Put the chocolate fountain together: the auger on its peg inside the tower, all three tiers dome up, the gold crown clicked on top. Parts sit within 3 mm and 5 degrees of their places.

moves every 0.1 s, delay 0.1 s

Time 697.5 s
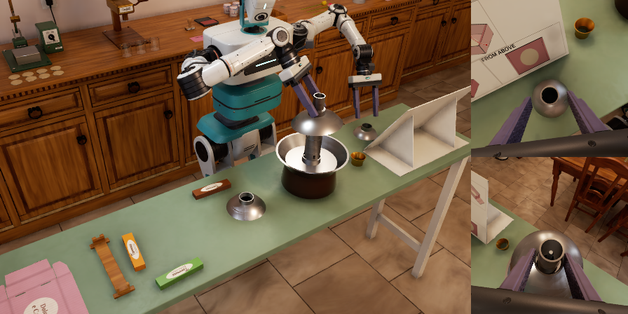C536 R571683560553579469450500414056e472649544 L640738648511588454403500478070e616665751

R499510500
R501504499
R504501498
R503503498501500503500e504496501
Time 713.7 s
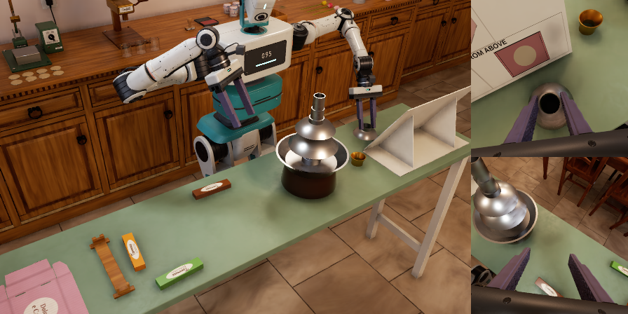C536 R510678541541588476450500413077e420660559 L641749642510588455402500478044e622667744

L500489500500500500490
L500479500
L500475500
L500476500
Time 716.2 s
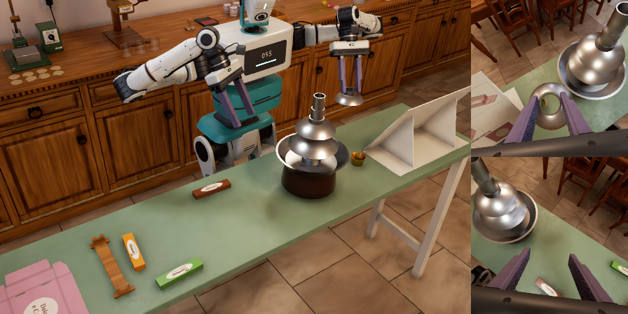C536 R510678541541588476450500413077e420660559 L603682597507585448401499486043e640656687

L475464471498502499500e485472464
L475464470497502499500
L475465470
L474468470498502500500
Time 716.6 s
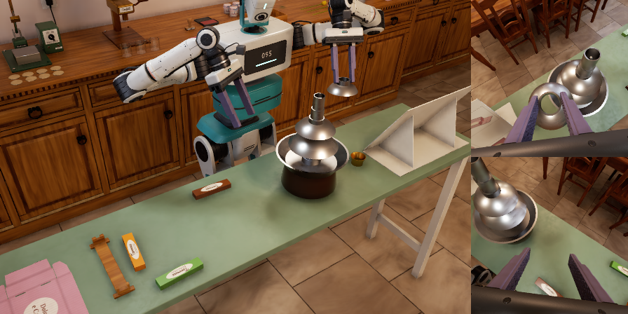C536 R510678541541588476450500414077e420660559 L592666584506584445401500488043e633644670

L471473468497502500500
L467481466496503500500
L466491465496504500500
L471504471497503500500
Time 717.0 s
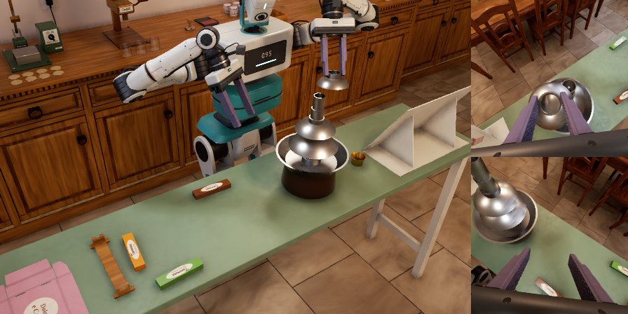C536 R510678541541588476450500414077e420660559 L579654569504582443400499492043e622635655

L479515479497502500500
L489519489498502500500
L496518496
L499511499
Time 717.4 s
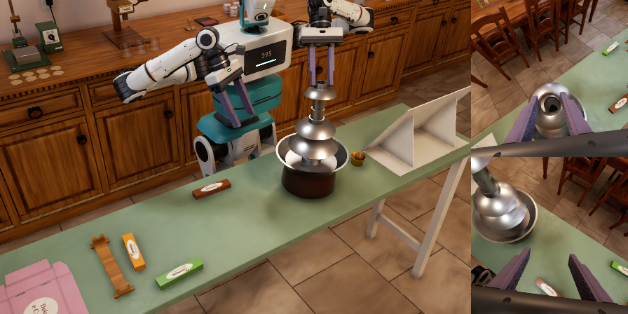C536 R510678541541588476450500413077e420660560 L570659560503580440400500495043e617636647

hold
L500500501
hold
hold
L500503501500500499500
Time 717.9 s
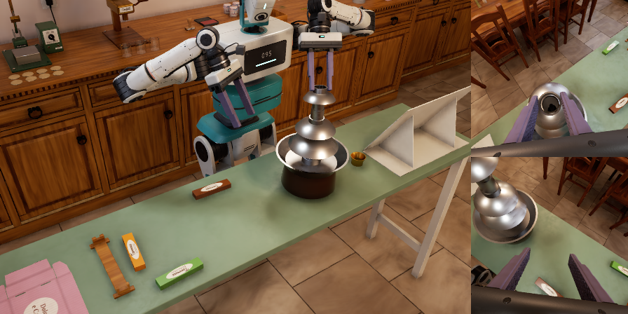C536 R510678541541588476450500413077e420660560 L570662559502580440400499496043e618638647

L500506502
L500505501
L501503500
L501502497
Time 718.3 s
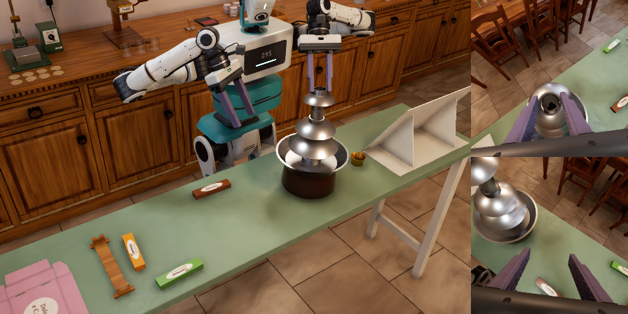C536 R510678541541588476450500413077e420660560 L570663560503580440400500496043e619638647

L500502494501500500500
L499504496505500500500
L499506499508500500500
L500504500506500500500
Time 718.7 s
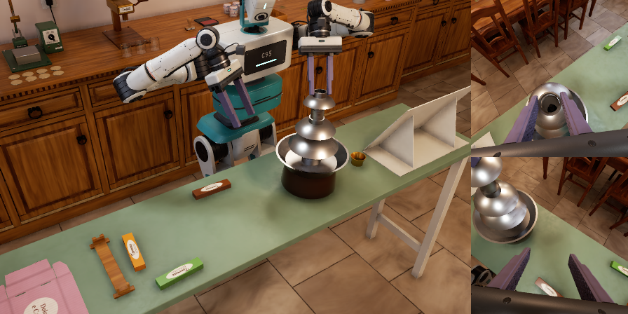C536 R510678541541588476450500413077e420660560 L570665558503583445400500496043e617639645

hold
hold
L501504500503500500500
L501509500506500501500
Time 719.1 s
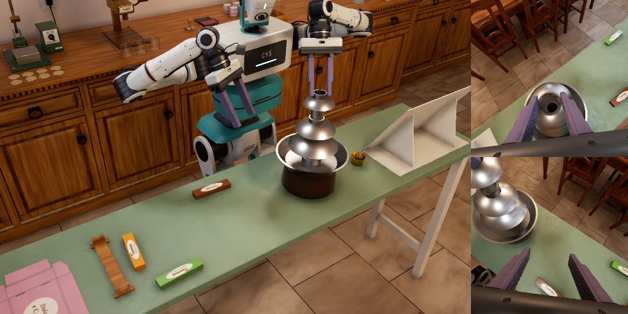C536 R510678541541588476450500413077e420660560 L570666558503585448400500496043e615638644

L500516499
L500520500501500500500
L500516501
L500510501
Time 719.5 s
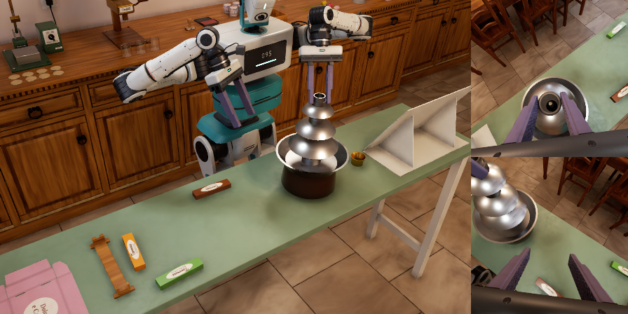C536 R510678541541588476450500413077e420660560 L570673558502588452400500496043e615641642

L500506500
L500503500501500500527
hold
hold
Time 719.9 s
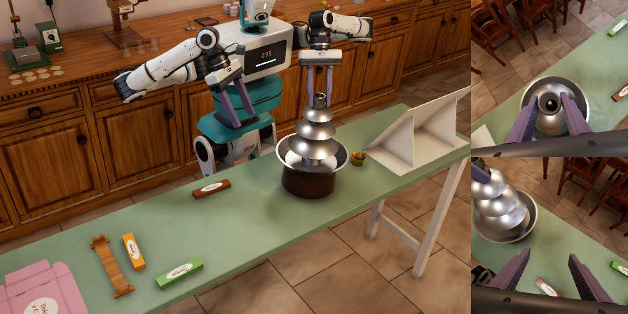C536 R510678541541588476450500413077e420660560 L570676558502588453400500496047e616642642

hold
hold
hold
L499495513
L500490526500499500514
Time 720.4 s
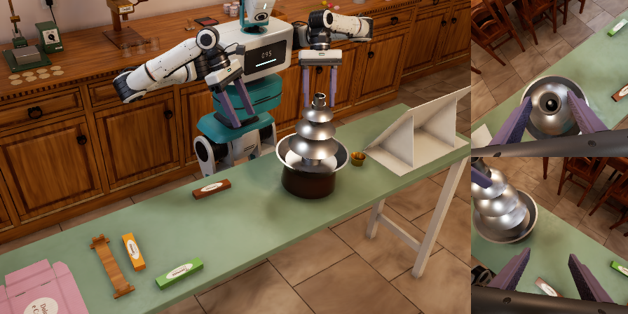C536 R510678541541588476450500413077e420660560 L570675559502588453400500496070e616642642

L508492536499497500500
L515501541499495500500
L525515538499492499500
L531527531498489499500
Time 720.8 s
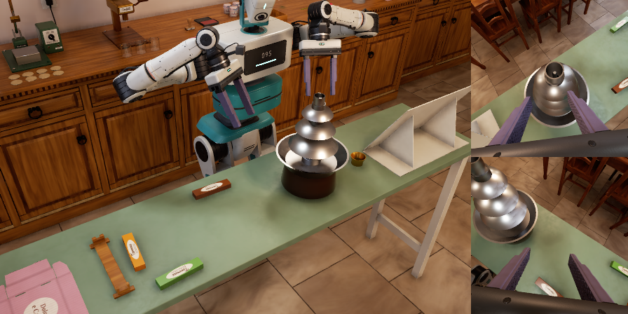C536 R510678541541588476450500413077e420660560 L574674575505587451401500490074e623641652

L533535525498487499500
L531538521499486499500
L529541518499486499500
L528544516498486499500
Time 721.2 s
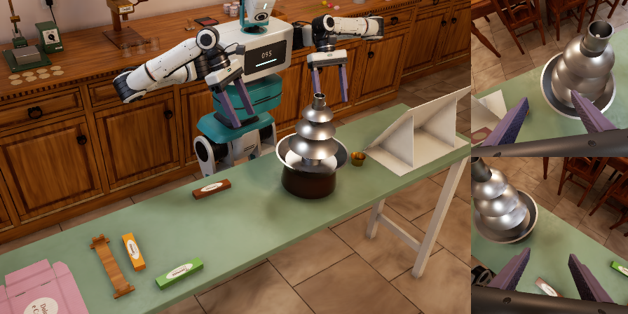C536 R510678541541588476450500413077e420660560 L588690586516585450405501470084e633649664

L527545515498486499500
L526544514498485499500e507518514
L525544514498485499500
L525545514498486499500
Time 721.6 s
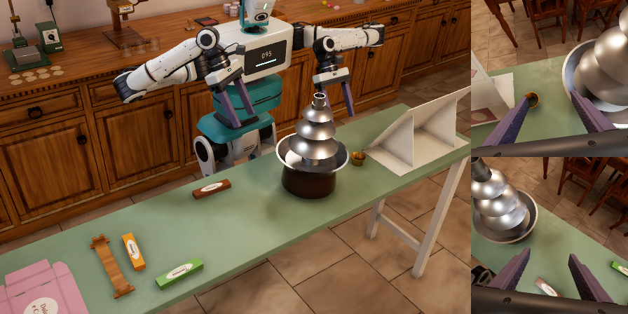C536 R510678541541588476450500413077e420660560 L600710593529583452414501450084e638658672

L526545513498486499500
L526544510499487499500
L523542504499491499500
L520537497499494499500e500517504
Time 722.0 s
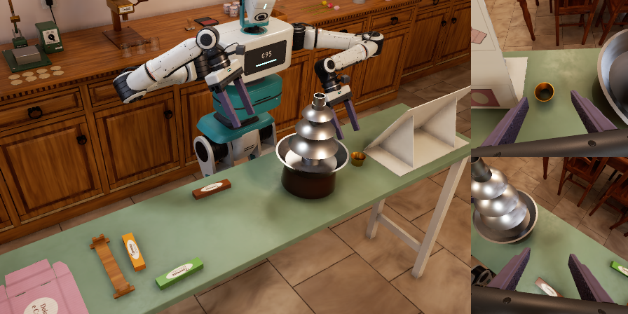C536 R510678541541588476450500413077e420660559 L611730598539582457425500433084e640670678

L514527494e499510500
L509518493500499500500e499508499
L504509496e499503498
L501502499
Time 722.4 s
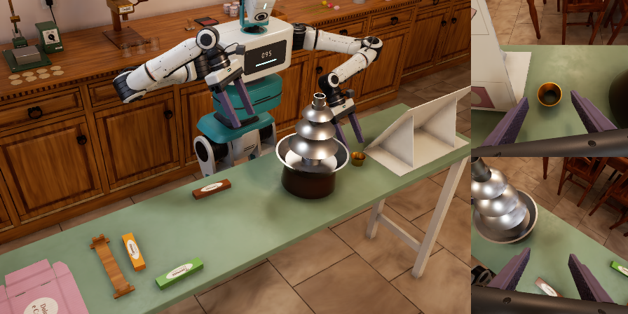C536 R510678541541588476450500413077e420660560 L617741595541581458429500430084e640676679

hold
hold
L504506496
L507513492500500499500
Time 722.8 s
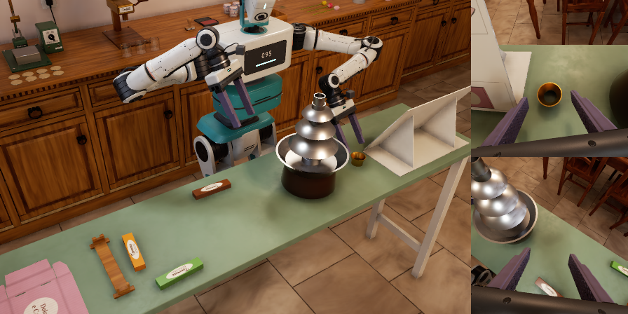C536 R510678541541588476450500413077e420660560 L617741595541581458428500430084e640675679

L508518491
L509518491
L507514492
L505510495
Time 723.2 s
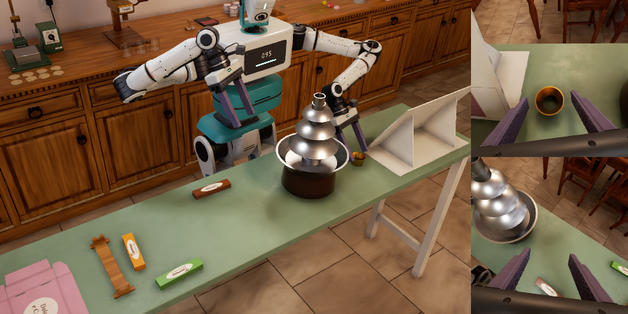C536 R510678541541588476450500413077e420660560 L621749591542581458429501430084e639679677

L502505497
hold
L500500500
L500500501500500500460
L500500500500500500460
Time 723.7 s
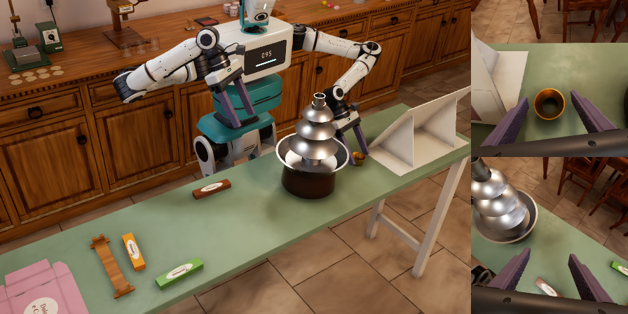C536 R510678541541588476450500413077e420660560 L622750590542581458428501430084e639680677

L500500500500500500460
hold
L500500500500500500460
L500500500500500500460
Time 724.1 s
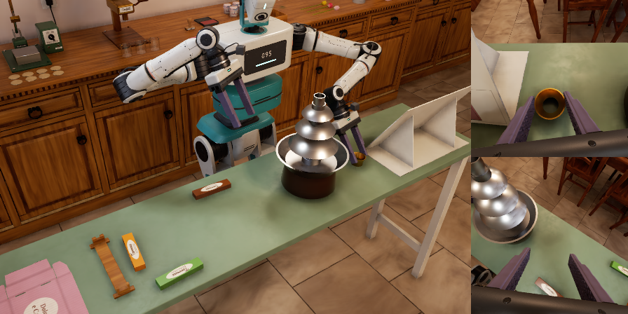C536 R510678541541588476450500413077e420660560 L622751590542581458428501430056e639680677

L500498500500500500490
L500489500500500500490
L500479500500500500490
L500475500
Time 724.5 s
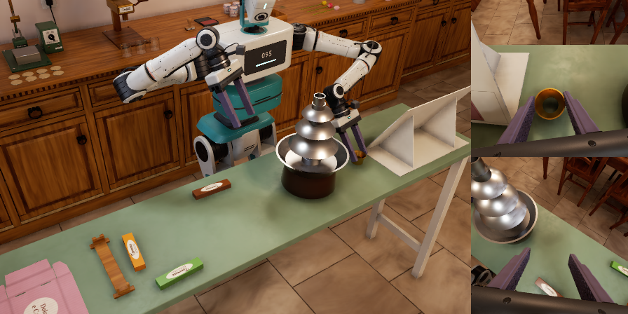C536 R510678541541588476450500413077e420660560 L622747590541581458428500430056e639679677

L500476500e502485501
L500485500
hold
hold
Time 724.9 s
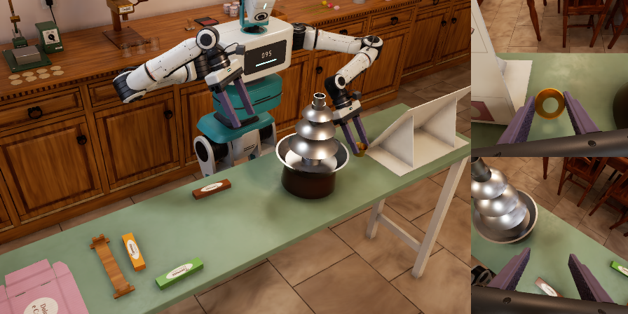C536 R510678541541588476450500413077e420660560 L622739590541581458428501430056e639674677

hold
hold
L494487496499503500500
L488473493498506500500
L482461490498508499500
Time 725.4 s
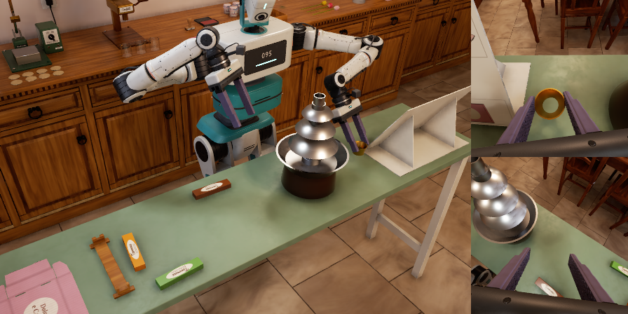C536 R510678541541588476450500413077e420660560 L620735589540580456426500433056e639673677

L479454488498510499500
L477451487499510499500e498475491
L477451487498511499500e496474491
L478451487498511499500
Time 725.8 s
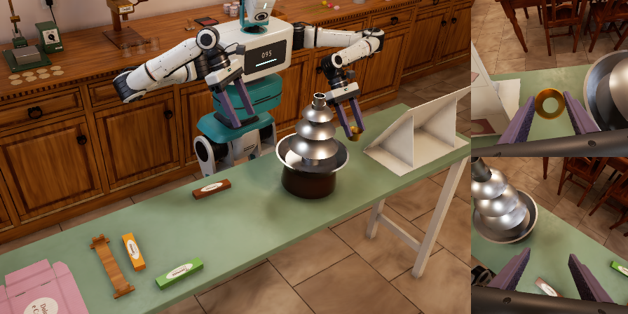C536 R510678541541588476450500413077e420660560 L611715583534578448417500444056e639665674

L477451487498511500500
L477450487498510499500
L477451487498511499500
L476452486498511499500
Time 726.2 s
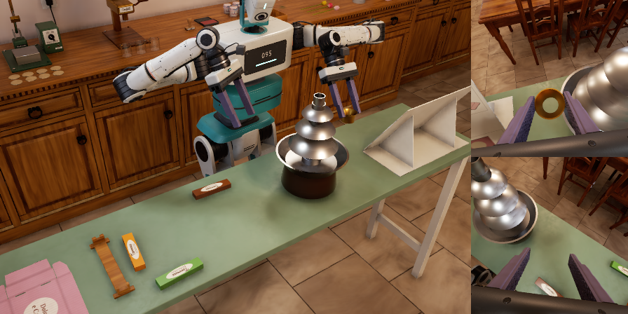C536 R510678541541588476450500413077e420660560 L601693578526576441409500459056e636655670

L475453486497511499500e489477489
L472454484497511499500e487476487
L469456482498511500500
L467459481498511500500
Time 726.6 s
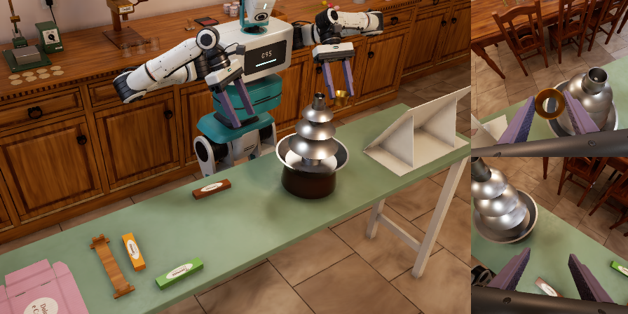C536 R510678541541588476450500413077e420660559 L589672571517574435403500475056e632644665

L466462480498511499500
L466467480498510499500
L468476481498509500500
L479494487498506500500
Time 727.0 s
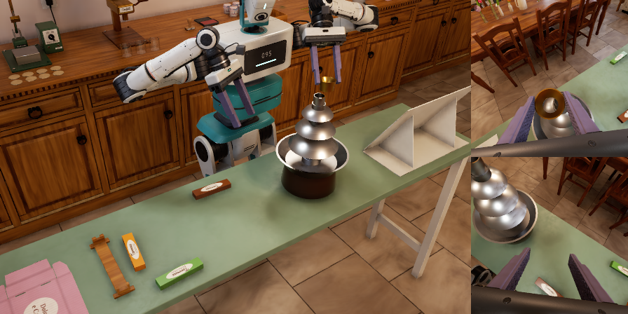C536 R510678541541588476450500414077e420660559 L574656562507573432400500491056e623636655

L491509494498503500500
L498510499
L500503500
hold
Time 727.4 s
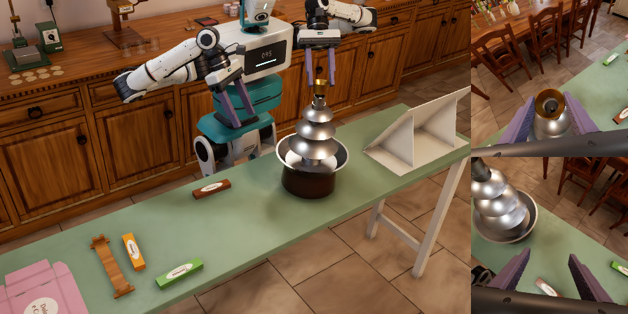C536 R510678541541588476450500413077e420660560 L570658560504571430400500495056e621637652

hold
L500504501501500500500
L499507501
L499506500
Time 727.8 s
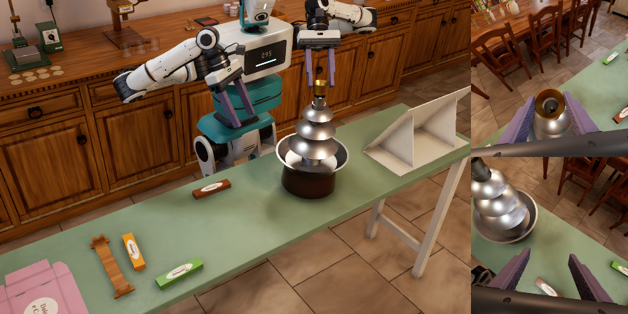C536 R510678541541588476450500413077e420660560 L569659560504572431400500495056e621637651

L500504499
L501502497
L501501496501500500500
L500504496505500500500
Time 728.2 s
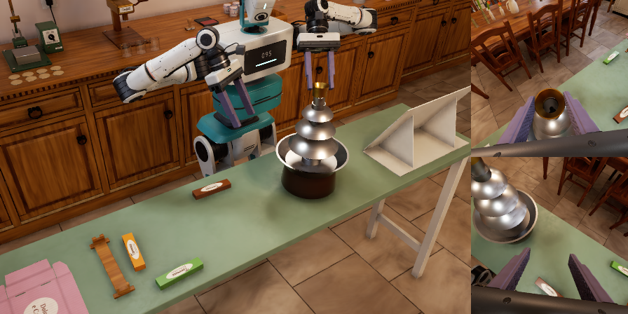C536 R510678541541588476450500413077e420660560 L569660559503572431400500495056e621638651

L499506498508500500500
L499504499506500500500
L500501500
hold
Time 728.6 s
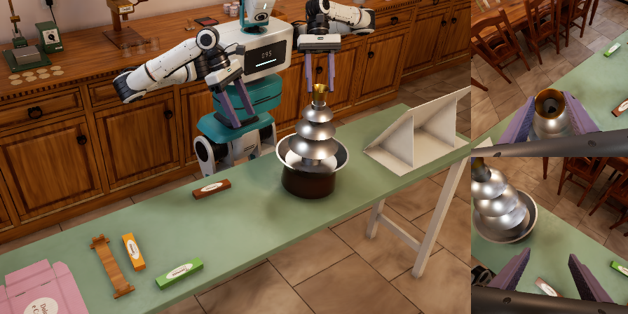C536 R510678541541588476450500413077e420660560 L569662558504578438400501495056e618637648

hold
L501501499501500500500
L501503499502500500500
L500504499
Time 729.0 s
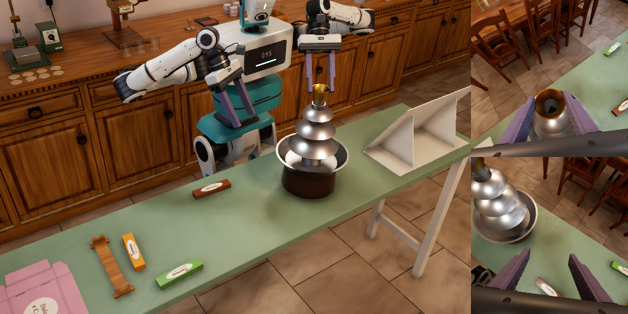C536 R510678541541588476450500413077e420660560 L570662558503579438400501495056e618637648

L500504500
L500504500
L500504499
L500506499
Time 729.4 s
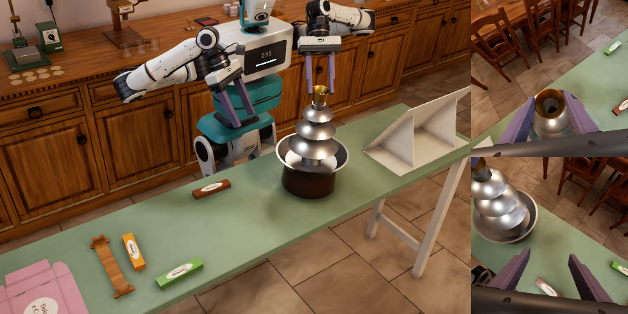C536 R510678541541588476450500413077e420660560 L570664558503579439400501495056e618638647

L500507499
hold
hold
L500504499
L500501500
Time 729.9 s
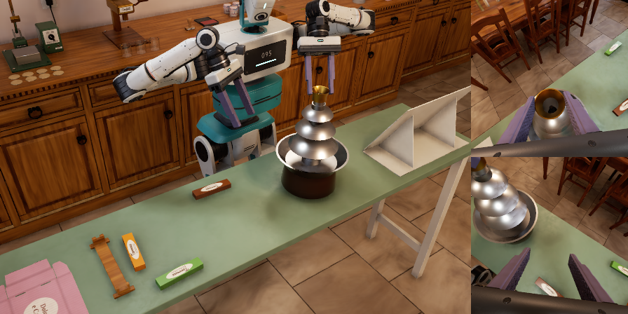C536 R510678542541588476450500413077e420660560 L570664558504578438400501495056e618638648

L500499500
L500498499
L500497500
L500497500
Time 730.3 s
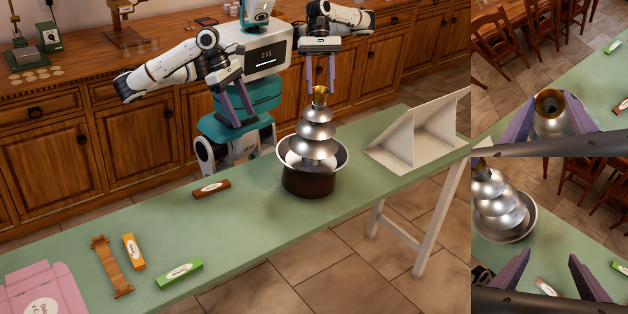C536 R510678541541588476450500413077e420660560 L570664558503579439400501495056e618638647

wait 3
L500498501
L500499501500500500528
hold
hold
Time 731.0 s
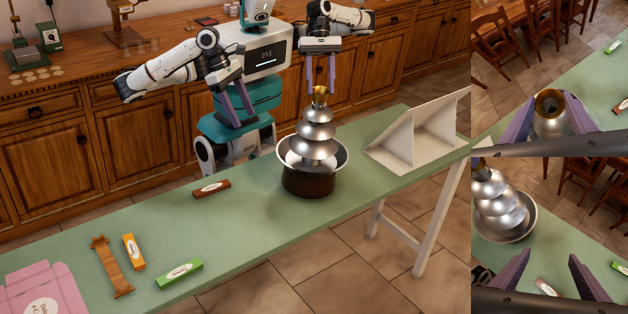C536 R510678541541588476450500413077e420660560 L570664558503580440400500495056e618638647

hold
hold
L500502500
L500500501
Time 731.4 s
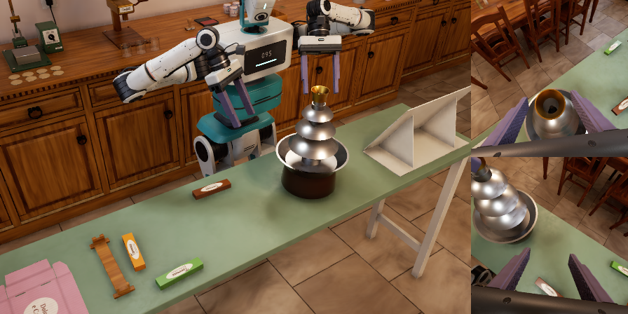C536 R510678541541588476450500413077e420660560 L570664558503579439400501495084e618637647

L499492506
L499484514
L499479524
L499477531
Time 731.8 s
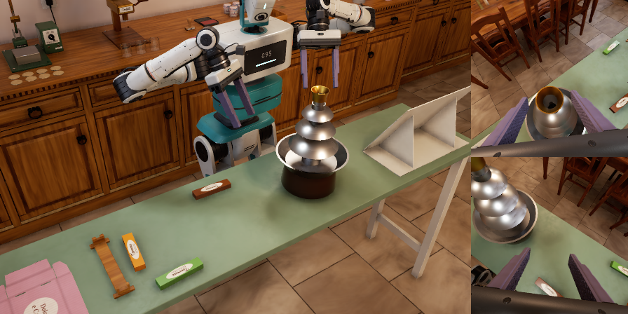C536 R510678541541588476450500413077e420660560 L569659562503579439400501495084e618636649

L498481537
L498487539
L499491536
L499493531
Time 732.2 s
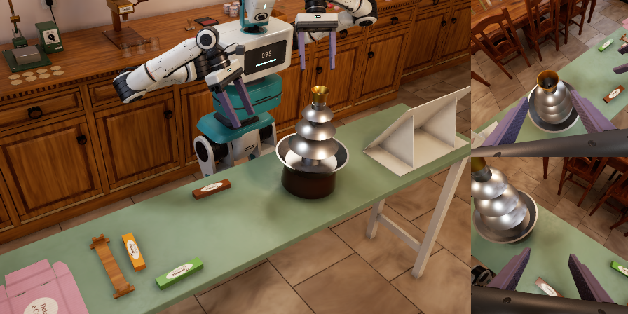C536 R510678541541588476450500413077e420660560 L568651579503579439400501495084e621631657

L499495523
L499496515
L499498508
hold
